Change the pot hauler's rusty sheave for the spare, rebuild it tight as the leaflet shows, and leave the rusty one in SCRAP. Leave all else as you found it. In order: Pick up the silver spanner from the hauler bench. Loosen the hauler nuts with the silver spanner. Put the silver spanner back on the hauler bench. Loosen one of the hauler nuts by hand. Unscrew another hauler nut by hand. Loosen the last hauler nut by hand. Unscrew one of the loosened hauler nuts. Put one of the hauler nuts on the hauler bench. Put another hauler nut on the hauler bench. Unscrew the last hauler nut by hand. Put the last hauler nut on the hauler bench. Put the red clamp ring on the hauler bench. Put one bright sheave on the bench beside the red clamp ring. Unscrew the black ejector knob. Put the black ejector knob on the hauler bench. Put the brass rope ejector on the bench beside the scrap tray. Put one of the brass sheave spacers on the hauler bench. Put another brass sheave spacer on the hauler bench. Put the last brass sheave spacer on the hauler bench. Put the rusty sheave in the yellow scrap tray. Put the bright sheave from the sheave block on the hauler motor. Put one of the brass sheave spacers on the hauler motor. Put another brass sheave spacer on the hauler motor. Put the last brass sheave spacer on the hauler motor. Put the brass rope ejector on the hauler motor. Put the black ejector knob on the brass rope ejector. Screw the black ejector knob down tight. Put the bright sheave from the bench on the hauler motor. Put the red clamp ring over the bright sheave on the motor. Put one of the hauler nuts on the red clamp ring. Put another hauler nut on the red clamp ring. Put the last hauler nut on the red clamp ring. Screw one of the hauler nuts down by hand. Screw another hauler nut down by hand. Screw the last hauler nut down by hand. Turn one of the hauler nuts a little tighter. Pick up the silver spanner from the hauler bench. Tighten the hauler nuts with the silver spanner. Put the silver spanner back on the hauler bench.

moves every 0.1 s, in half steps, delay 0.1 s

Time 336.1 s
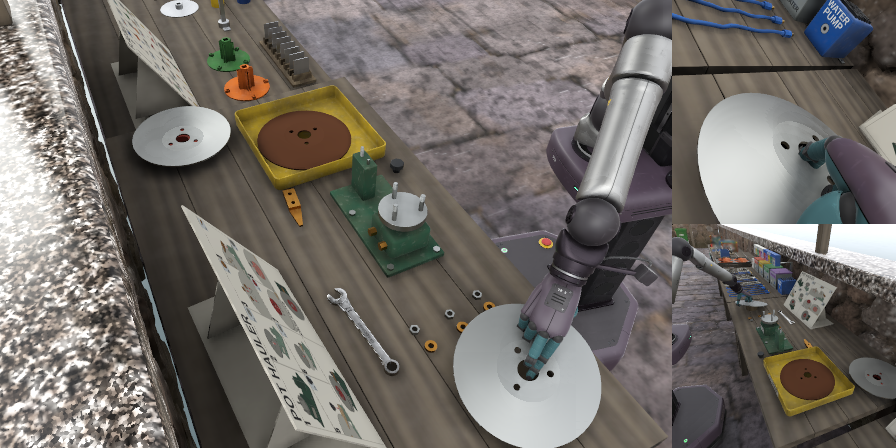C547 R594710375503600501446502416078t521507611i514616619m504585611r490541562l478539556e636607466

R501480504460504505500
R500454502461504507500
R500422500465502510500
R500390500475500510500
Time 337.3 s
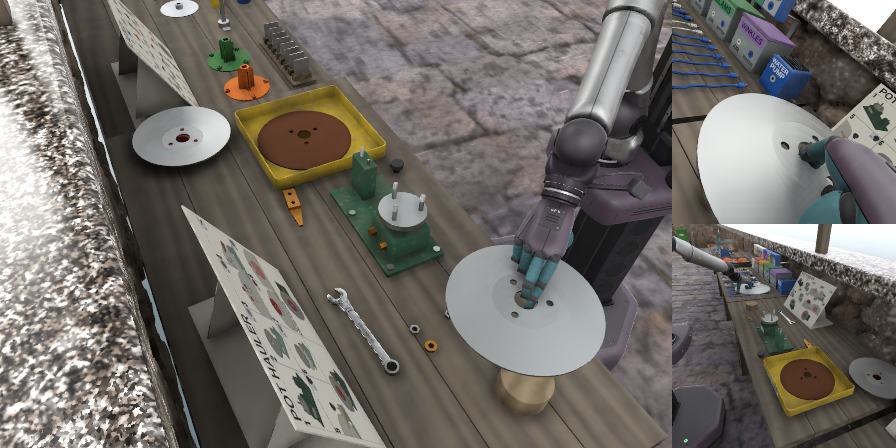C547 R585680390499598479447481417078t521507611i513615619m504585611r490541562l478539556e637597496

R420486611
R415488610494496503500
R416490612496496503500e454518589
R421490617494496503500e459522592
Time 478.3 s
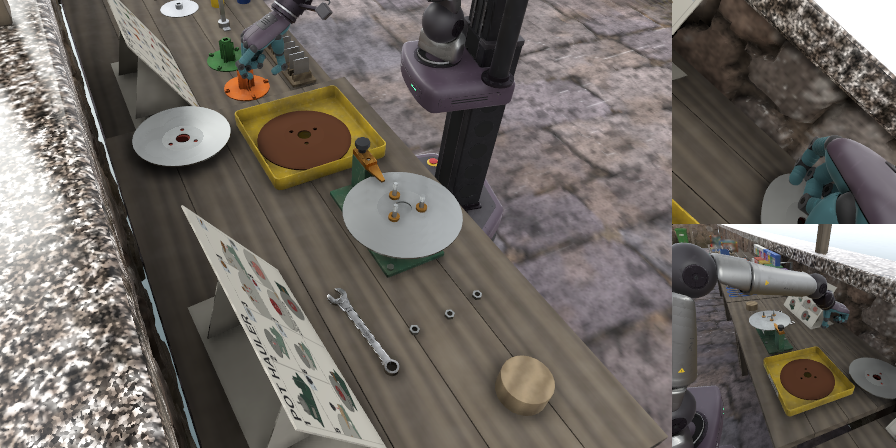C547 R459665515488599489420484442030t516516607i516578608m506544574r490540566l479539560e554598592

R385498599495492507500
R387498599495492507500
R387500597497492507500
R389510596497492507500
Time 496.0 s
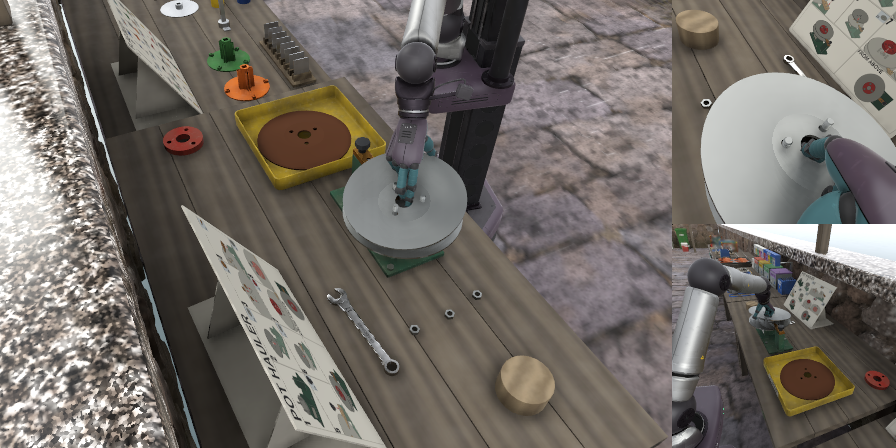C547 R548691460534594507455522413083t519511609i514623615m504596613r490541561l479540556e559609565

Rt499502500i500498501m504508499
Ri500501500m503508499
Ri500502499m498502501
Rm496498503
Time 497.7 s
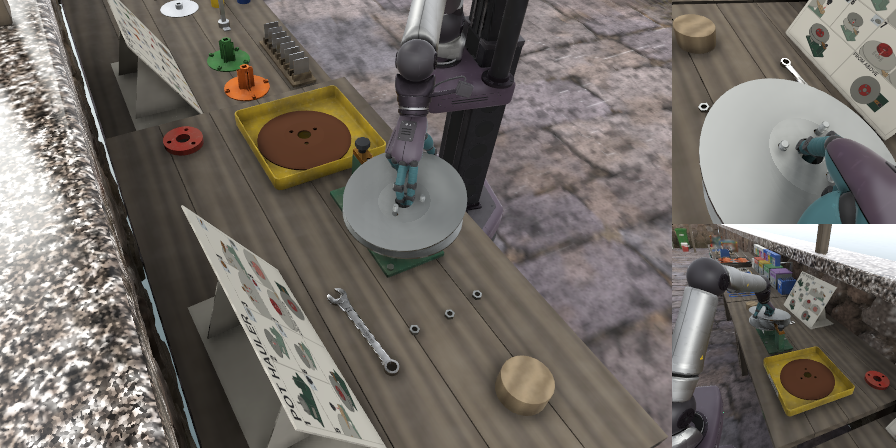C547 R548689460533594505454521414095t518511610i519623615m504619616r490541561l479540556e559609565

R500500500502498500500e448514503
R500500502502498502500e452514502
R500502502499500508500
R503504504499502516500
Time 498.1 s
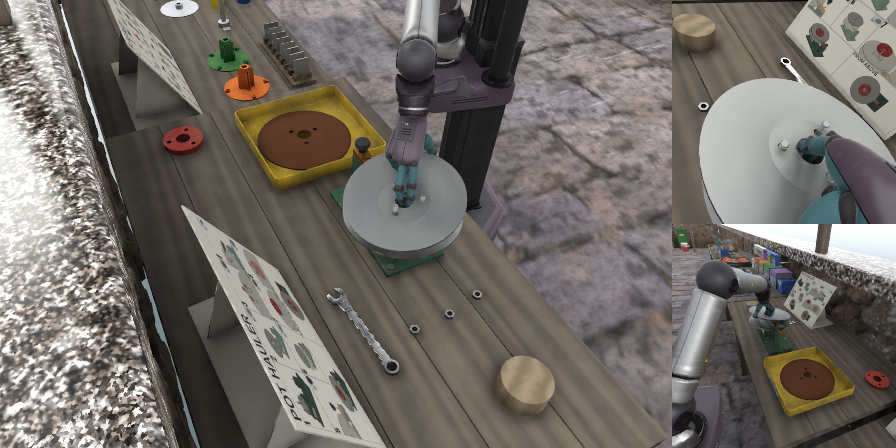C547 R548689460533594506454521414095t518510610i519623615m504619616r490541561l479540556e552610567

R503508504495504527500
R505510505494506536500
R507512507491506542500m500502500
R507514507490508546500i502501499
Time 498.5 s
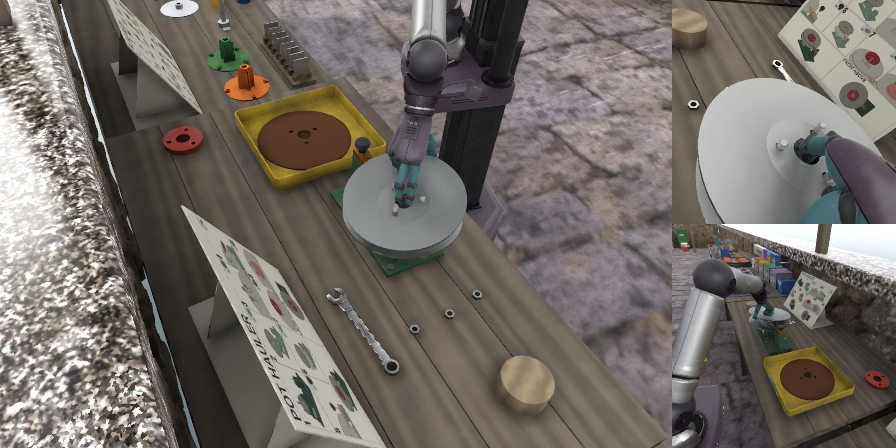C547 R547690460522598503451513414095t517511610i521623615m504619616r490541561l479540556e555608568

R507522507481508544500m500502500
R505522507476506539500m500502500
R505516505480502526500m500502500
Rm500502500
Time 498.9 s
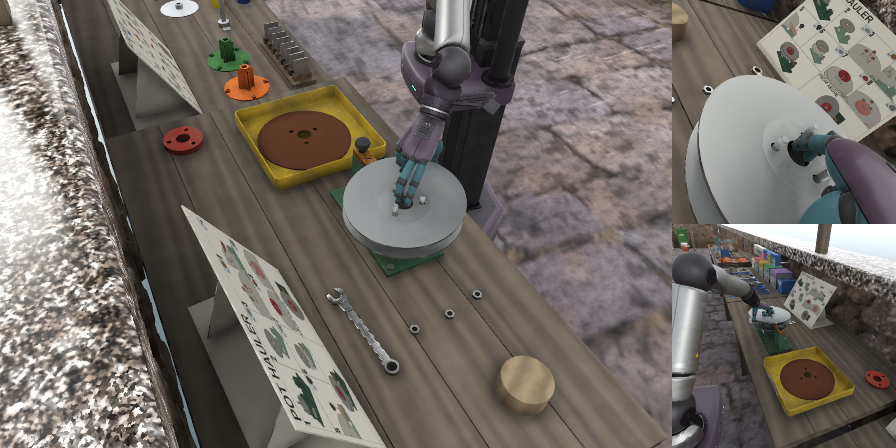C547 R547693460496600492446491416096t517511610i523624615m504622616r490541561l479540556e571605568

hold
R501502504
hold
hold
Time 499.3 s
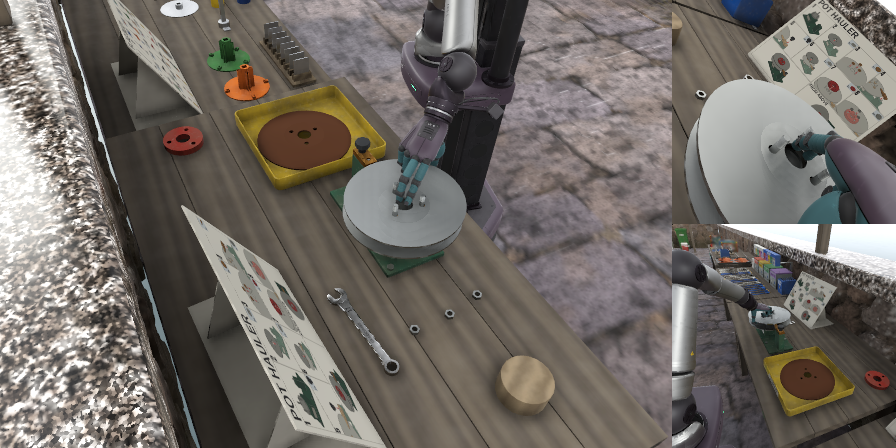C547 R547694460492599488447486416096t517511610i523624614m504623616r490541561l479540556e573604568

R500498502500500500500
hold
hold
hold
hold
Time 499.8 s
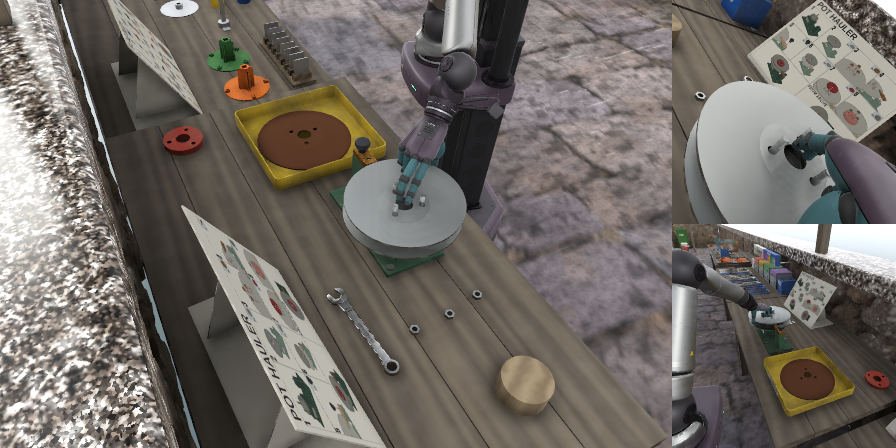C547 R547694460492599487447485416096t517511610i523624614m504623616r490541561l479540556e573604569

R501504504493502505500
R503506508484502511500
R509508515480502514500
R514506522484500511500
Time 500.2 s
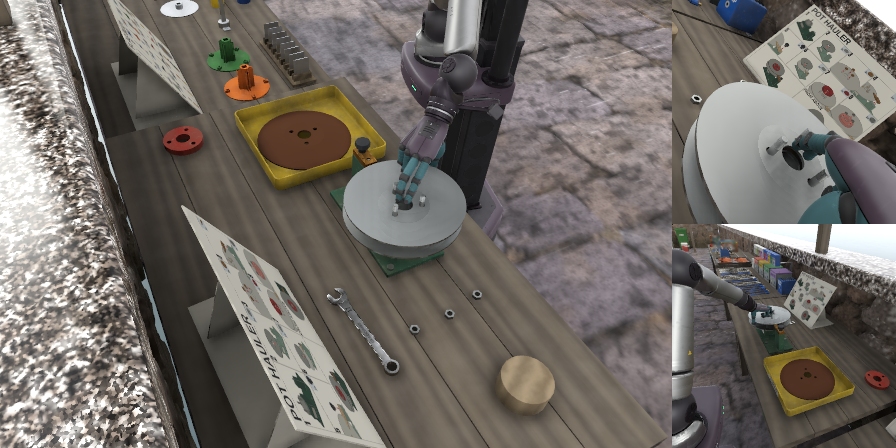C547 R547694460489598482447479418096t517511610i523624614m504624616r490541561l479540556e576604569

R520506535
R524500543m500499502
R523478539m500497503
R518452531m500497503
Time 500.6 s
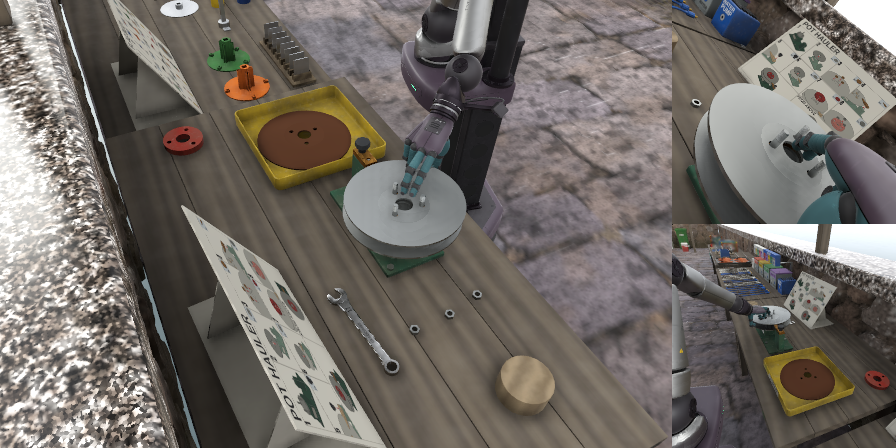C547 R550694464485596477448472419095t518513610i523624614m504623617r490541561l479540556e585603571

R511432518m500497503
R506426511m500497503
R503444506
Rm500500501
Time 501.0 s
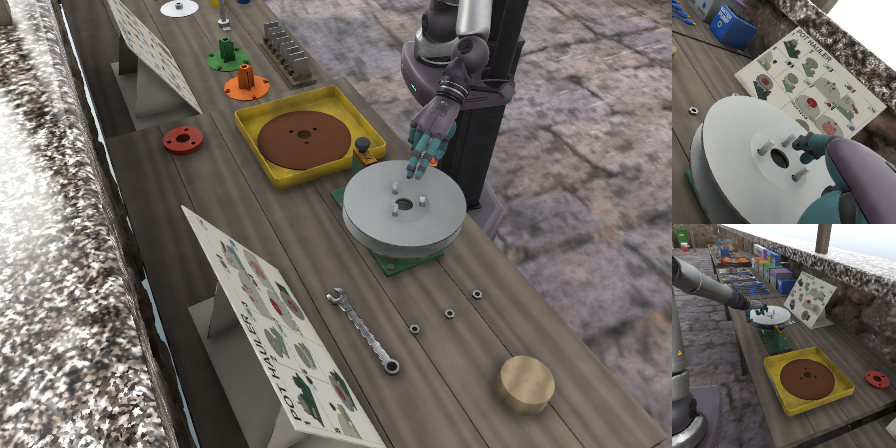C547 R552684467485596477448472419093t518513610i523624614m504619622r490541561l479540556e582599580

R500486502
Rm500502500
Rm500502500
hold
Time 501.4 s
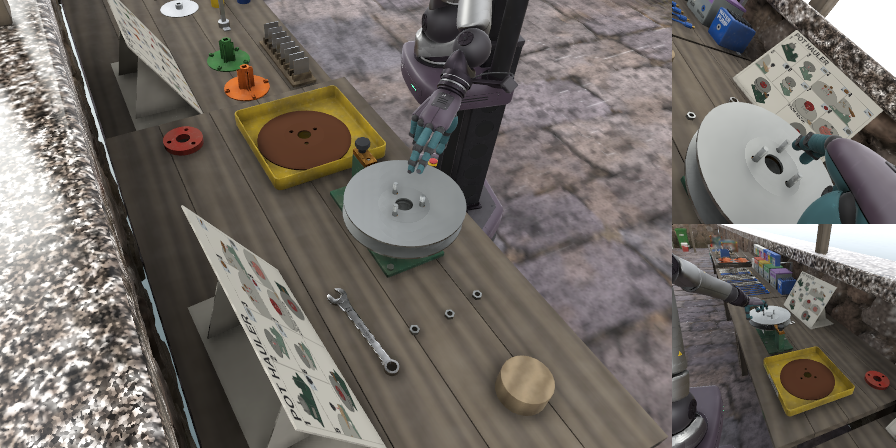C547 R552682467485596477448473419094t518513610i523624614m504621622r490541561l479540556e581599580

Rm500502500
Rm500502500
R498500502
R498502502
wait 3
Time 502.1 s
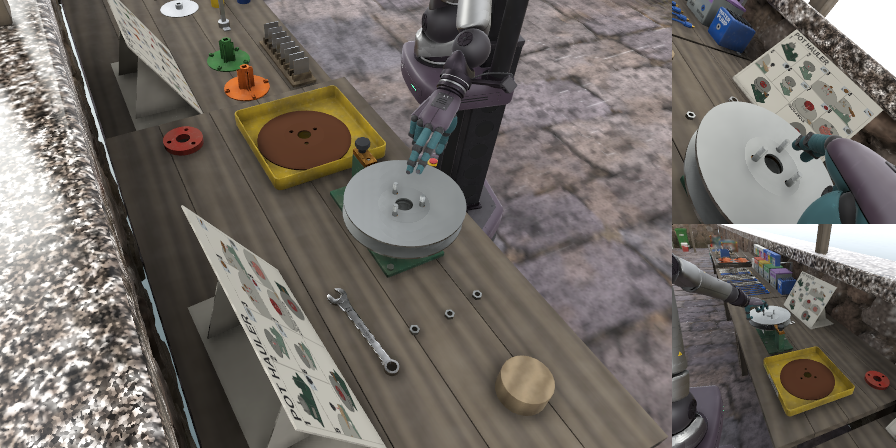C547 R551682467485596477448473419095t518513610i523624614m504623622r490541561l479540556e581599580

hold
Rt500499501i500501500
Rt499491508i500502498m500501498r500501504l500500501
Rt499476511i499506495m500505495r498506530l501498516
Rt499463504i498505494m500502493r495538551l497515542
Rt502461490i499505493m500505489r494579540l492558543
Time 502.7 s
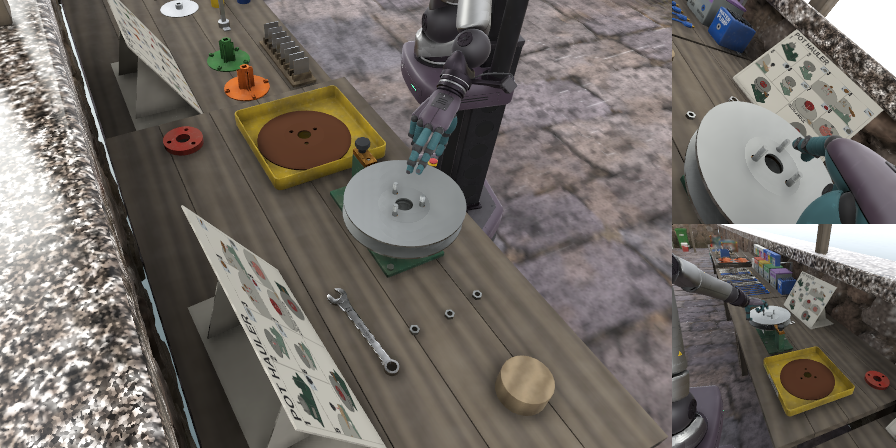C547 R551683467485596477448473419096t517497620i522626613m504626618r489541581l480537567e582599580

Rt502474486r499577514l490582512
Rt498489491l492565487
Rt496495494r503515493l498531480
Rr501509494l500510490
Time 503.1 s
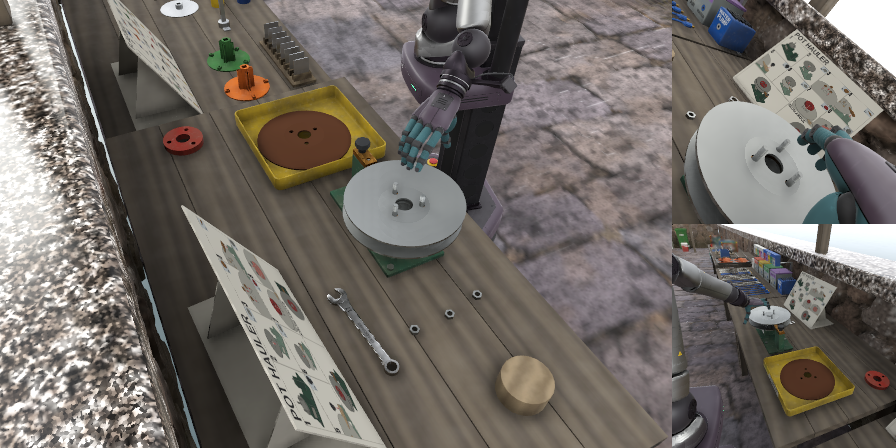C547 R551683467485596477448473419096t518465608i521630608m504629609r487622610l469614594e581599580

R500486502t499507507i500486511m500488510r500492508l503494506
R500464502t500512510r500491508l503493508
R481450509500504500500t500512508i500486510m500488509r500488509l502493507
R449450523502506498500t500509505l501497503
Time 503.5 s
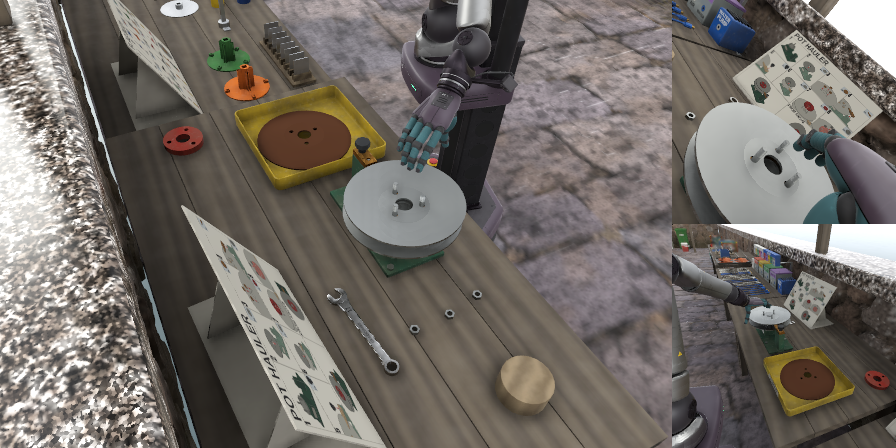C547 R551681466485596477448473419096t515470613i521620616m504621616r488620614l471617592e581598581

R413464537502510498500m500496503l500496504
R385480548503512495500t500503502l500496503
R369492553503512495500t500500501i500497501m500498500
R364496556503512495500t501512503i499489503m500493501
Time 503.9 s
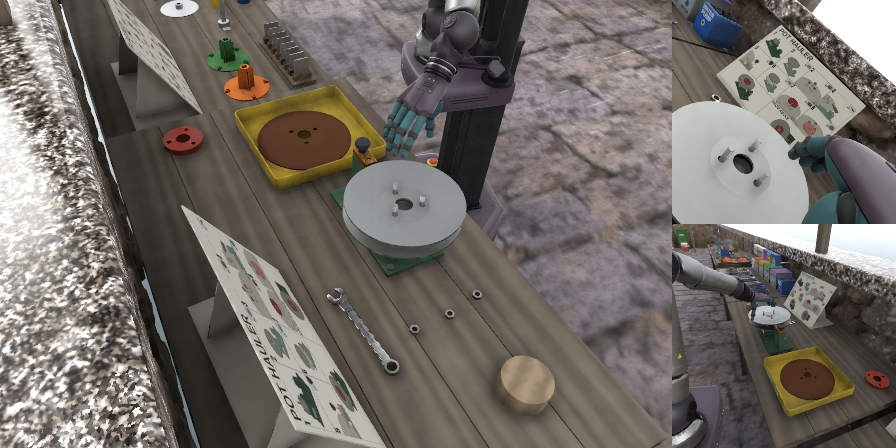C547 R541675471485597479445474421096t515480619i521613620m504615621r488615617l472612597e577597586

R362496556503512495500t500497499i500501500m501500500
R360498559505512495500t500498499i500504499m500502500
R360498557505512495500l499504497
R360498557505512495500
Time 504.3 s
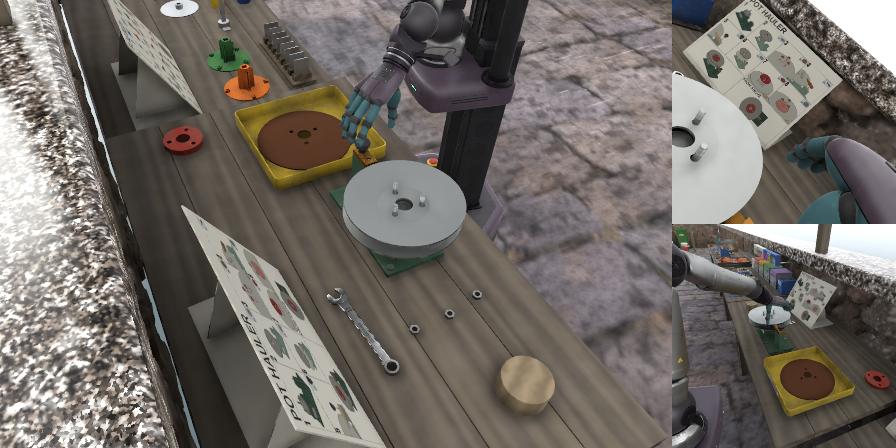C547 R520675479487597482439477424096t515481620i521612621m504613621r488615617l473608599e571596588

R360498557504512497500
R360498559504512497500
R360496559504512497500l500501499
R362496558503512495500
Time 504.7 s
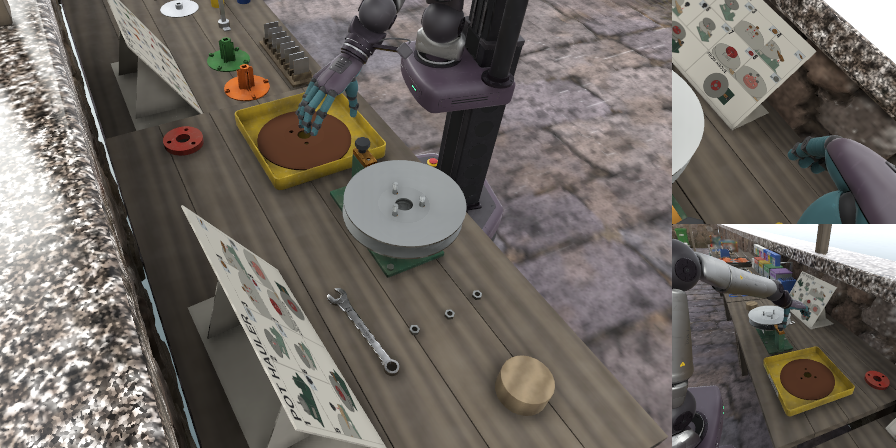C547 R498675488488598485434481428096t515480619i521613620m504614621r488615617l472610598e563597589

R362496556503512495500
R362498558503512495500l499503498
R360498559503512495500
R360498559503512495500l499502498
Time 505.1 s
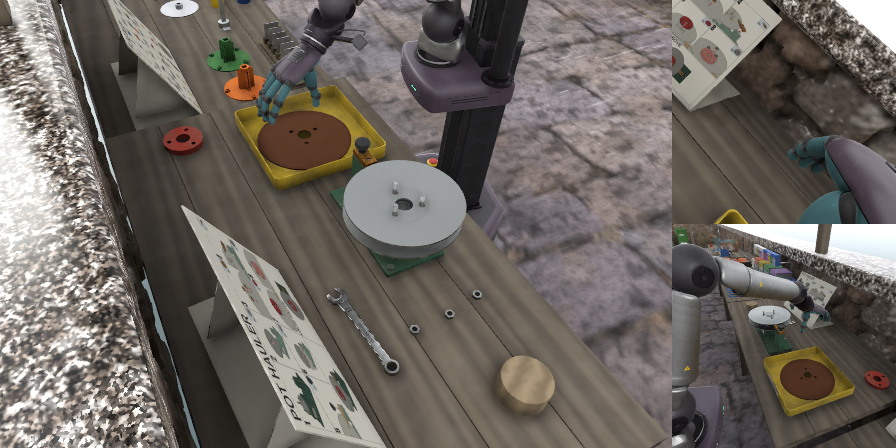C547 R477674497490599488429484432096t515480619i521613620m504614621r488615617l473609599e553599589

R360498559504512497500
R360498559504512497500
R362498558504512497500
R362498558503512495500
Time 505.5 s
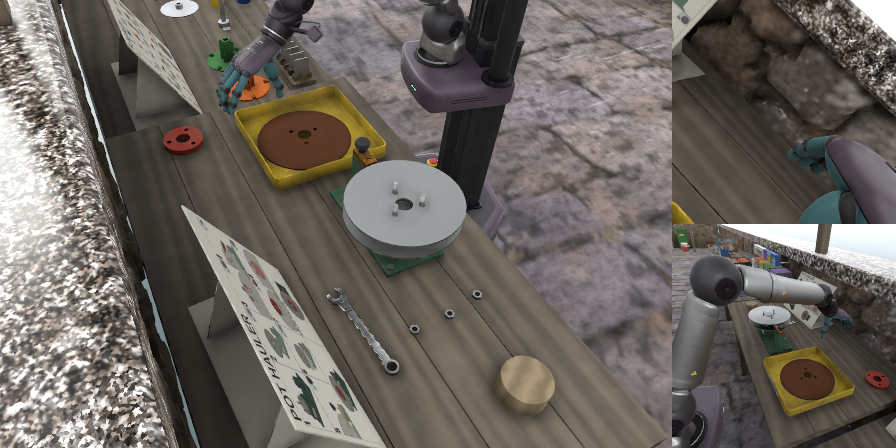C547 R455674506491599491424487436096t515480619i521613620m504614621r488615617l472611597e542603589

R360498559503512495500
R360498559503512495500
R362498556504514497500
R362502558506514497500
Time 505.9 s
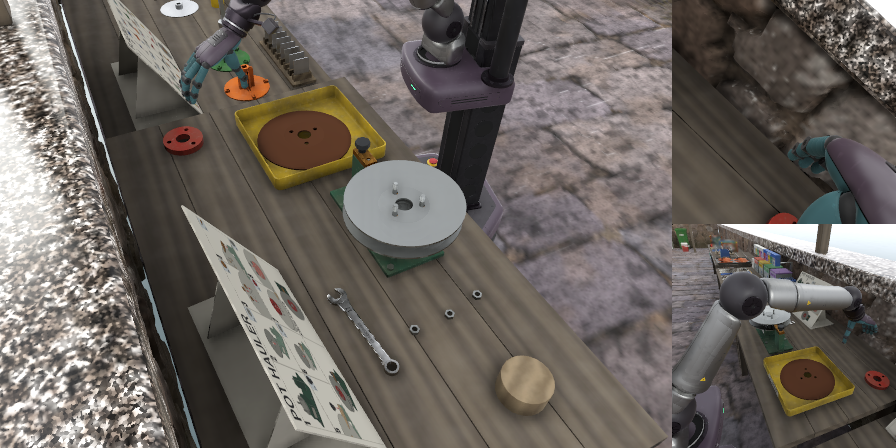C547 R433674515494600493420491441096t515480619i521613620m504614621r488615617l472611597e528611588

R369520555506514497500
R385550550505514495500
R413586539505514495500
R447614523503514495500
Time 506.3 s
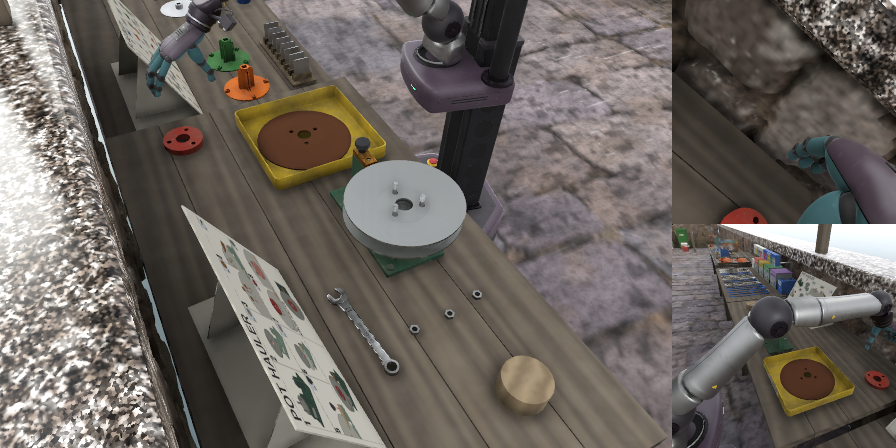C547 R413677524496600496415494447096t515480619i521613620m504614621r488615617l472611597e514625586

R476630512504514497500
R491632506504512497500
R499620504504510497500
R500596502502508498500
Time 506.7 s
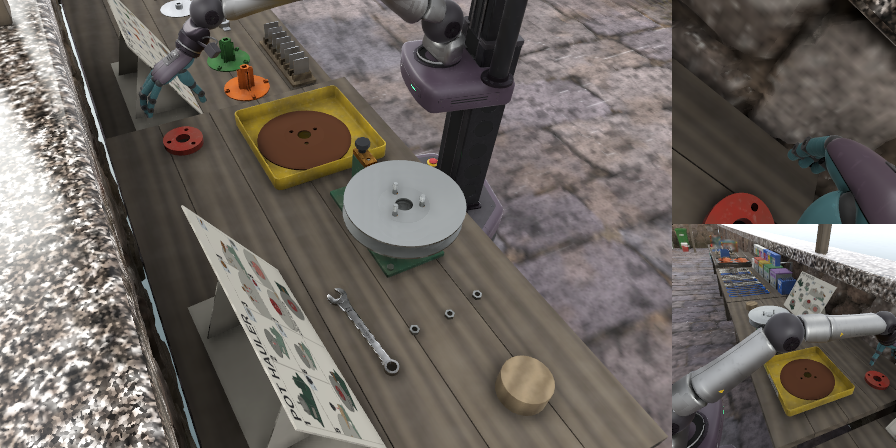C547 R406696527498600499412498453096t515480619i521613620m504614621r488615617l472611597e508634583

R502566502
R502536502
hold
hold
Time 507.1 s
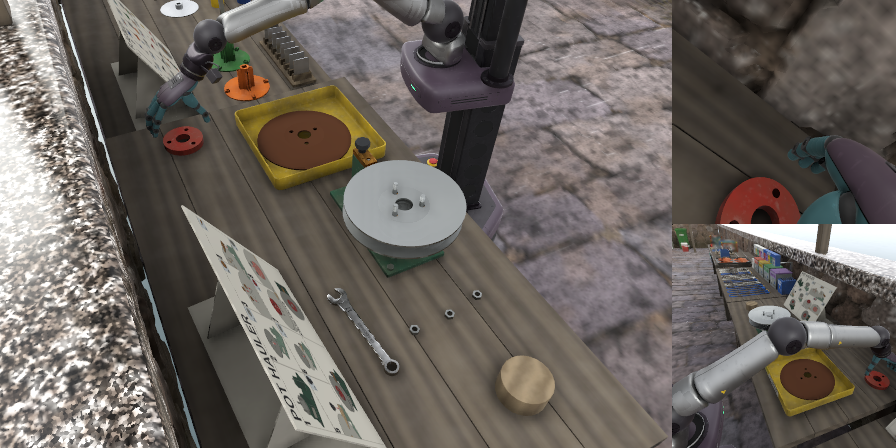C547 R406709527499600500410499456096t515480619i521613620m504614621r488615617l472611597e507638581

hold
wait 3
R503496504
hold
hold
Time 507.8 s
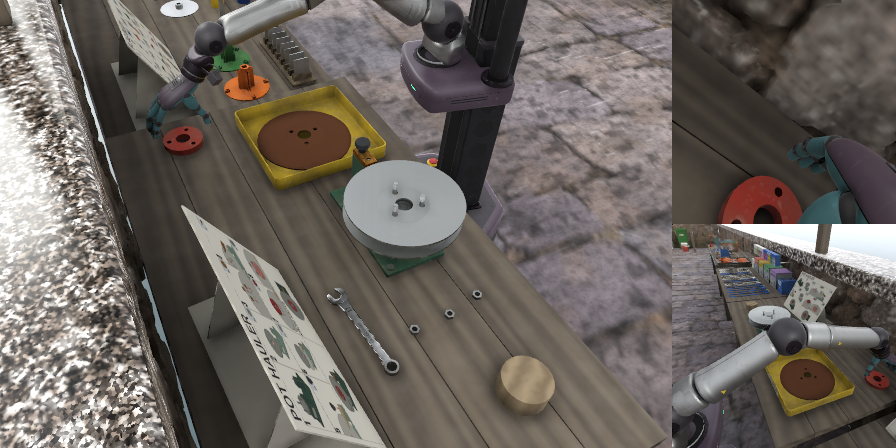C547 R406709527499600500410499456096t515480619i521613620m504614621r488615617l472611597e507637581

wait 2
R497514505
R493530507502502498500
R491544508
R495544507
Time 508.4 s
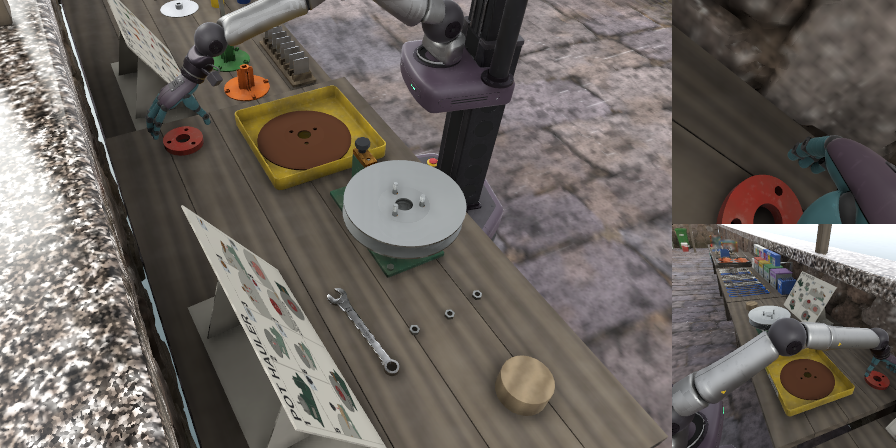C547 R405711527499600500410499456096t515480619i521613620m504614621r488615617l472611597e506638581

R499540504
R501532504
R500524502
hold
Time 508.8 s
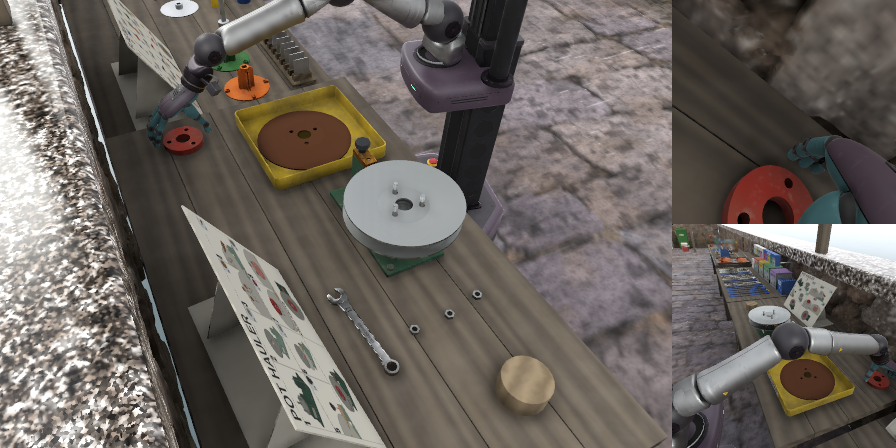C547 R405717528500600501410501457096t515480619i521613620m504614621r488615617l472611597e505642581

R502504502
hold
hold
hold
Rt500505503i500493504m500494504r500495503l500493505
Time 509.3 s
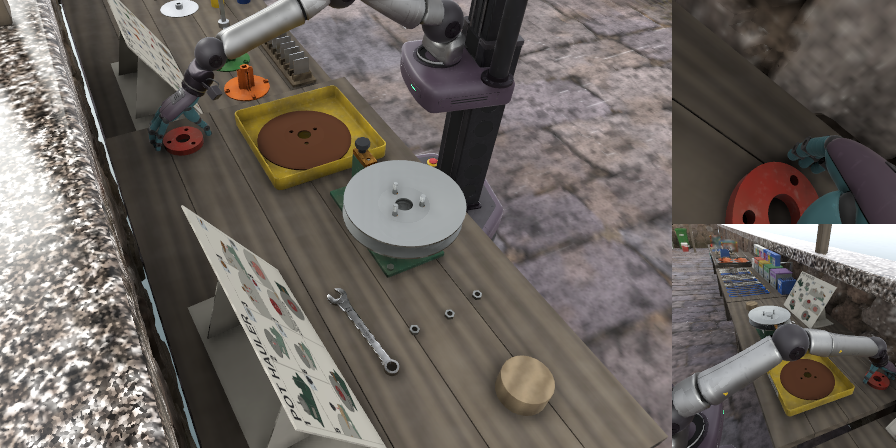C547 R405719528500600501410500457096t515480619i521613620m504614621r488615617l472611597e504642581

Rt500513505i500487505m500488504r500488505l501489508
Rt500513504i500485504m500487503r500488504l501490507
Rt500512503i500487502m500489501r500490502l501493504
Rt500495498i500502499m500499500r500494500
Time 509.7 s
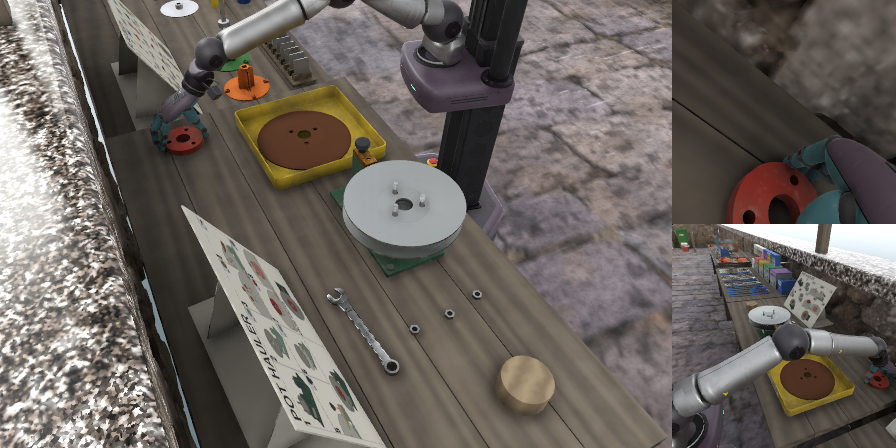C547 R405719528500600501410501457095t515490623i521600626m504601625r488603622l472601604e504642581

Rt500508501i500498501m500498500
Rt500523503i499490503m500495501
Rt501536503i499480504m500489501r500498500l499500500
Rm500488500
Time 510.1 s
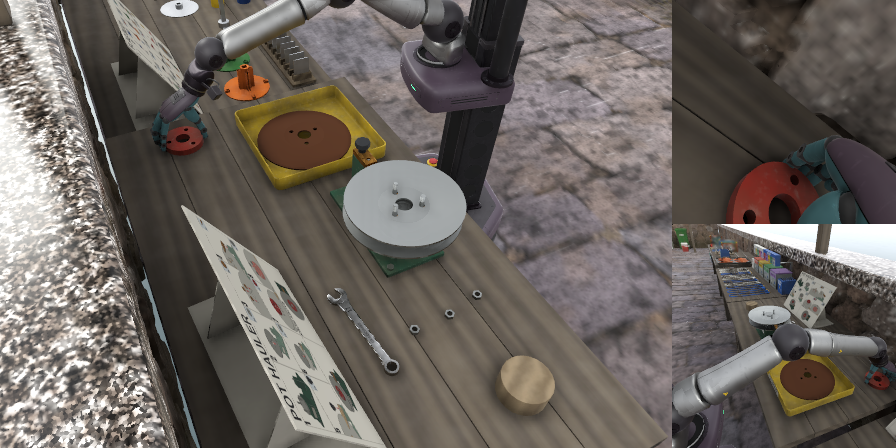C547 R405719528500600501410500457092t515493624i521600626m504601625r488598621l473596606e505642581

Rt501538502i499474500m501482499r500492500l499496502
Rr500494501
Ri499476500m501484499
Ri499480501r500496501
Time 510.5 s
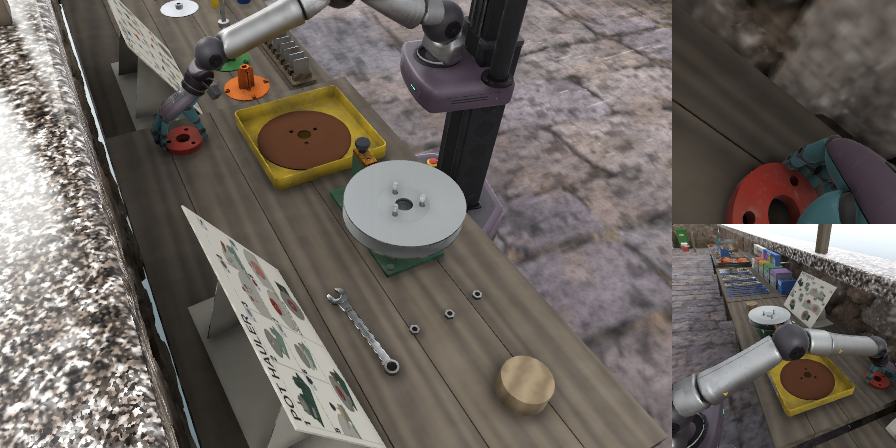C547 R405719528500600501410501457091t515492624i521597626m503598625r488595621l472592608e504643581

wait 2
R500476502
R500450502498498502500
R500410500498494502500
R500378502498492502500
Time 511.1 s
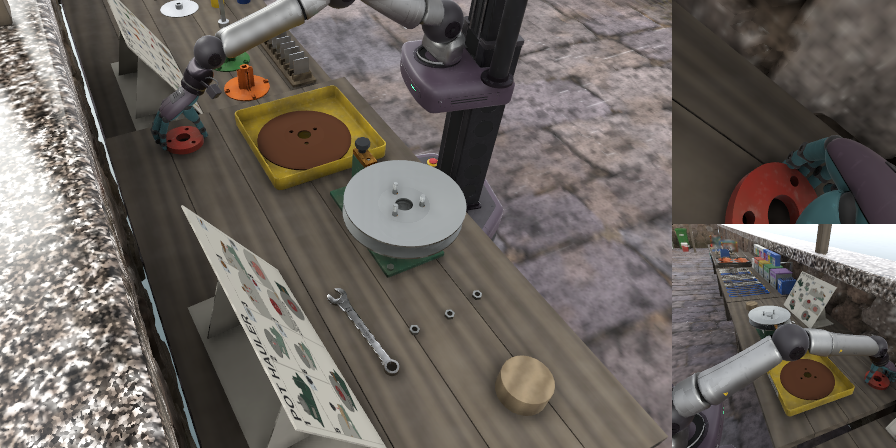C547 R405718528501600501410501457091t516492624i522597626m503598625r488595622l472592608e505642581

R502358502498490500500
R504348499498490500500t499540502m501485500r500497500
R517348493498488500500
R533358482500488500500
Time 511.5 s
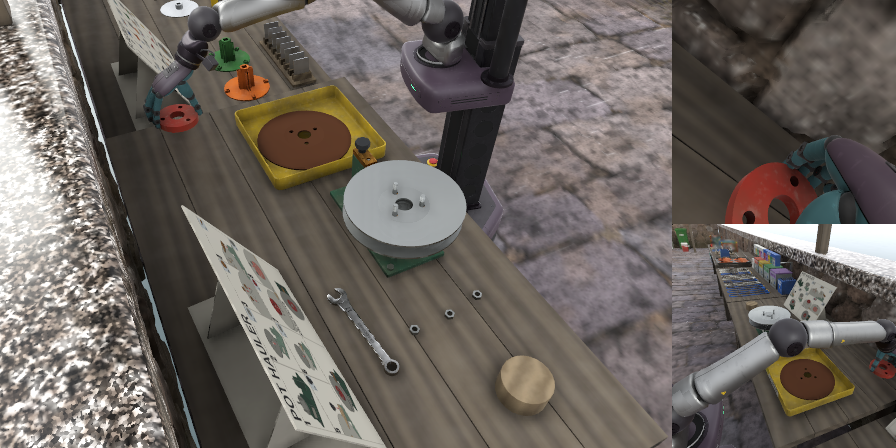C547 R404695527500600500412500452091t516492624i522597626m503598625r487595622l472592608e507636583

R565390464500486500500
R594424445500486500500
R616460431500488500500
R627480425500488500500
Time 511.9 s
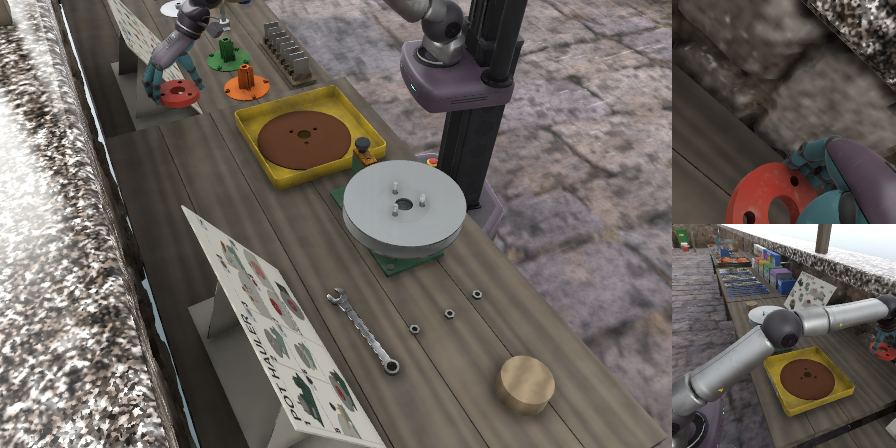C547 R412680523500600500415500447091t515492624i522597625m503599625r487595622l472592608e512630583

R631492423500488500500
R631496425500488500500
R631496425500490500500
R631496425500490500500
